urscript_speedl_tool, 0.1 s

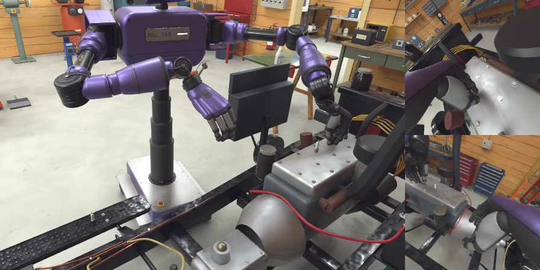R 121 658 1290, 24 95 19, 69 -3 -72, 66, tips 26 36 218, 37 128 220, 7 128 219, -22 129 212, -48 132 191. L 733 776 1440, -1 100 -3, -92 -2 -40, 9, tips 27 -63 217, 36 -97 219, 7 -101 219, -22 -95 213, -49 -98 191. Camera 1677, 2 47 88, 100 -5 0

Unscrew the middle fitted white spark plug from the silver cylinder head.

speedl(in_tool([0.000, 0.000, 0.000, 0.00, 0.00, 0.00]), a=5) # right
rq_move(155) # right
set_thumb([0.000, 0.000, 0.000]) # right
set_index([0.000, 0.000, 0.000]) # right
set_middle([0.000, 0.000, 0.000]) # right
set_ring([0.000, 0.000, 0.000]) # right
set_little([0.000, 0.000, 0.000]) # right
speedl(in_tool([-0.005, -0.005, -0.001, 0.01, -0.06, -1.46]), a=5) # left
rq_move(255) # left
set_thumb([0.000, 0.000, 0.000]) # left
set_index([0.000, 0.000, 0.000]) # left
set_middle([0.000, 0.000, 0.000]) # left
set_ring([0.000, 0.000, 0.000]) # left
set_little([0.000, 0.000, 0.000]) # left
